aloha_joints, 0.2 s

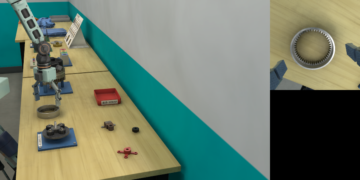R joints -15 19 14 140 -13 22 -25, 304 140 849, 1 -1 -100, 91 -41 1, 132. Torso joints 335. Base. Camera 921 -1327 1486, -11 93 -35, 99 12 1
[-0.259, 0.324, 0.240, 2.443, -0.233, 0.389, -0.445, 0.96, 0.335, 0.000, 0.000, 0.000]

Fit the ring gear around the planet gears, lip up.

[-0.279, 0.350, 0.234, 2.441, -0.240, 0.362, -0.423, 0.96, 0.335, 0.000, 0.000, 0.000]
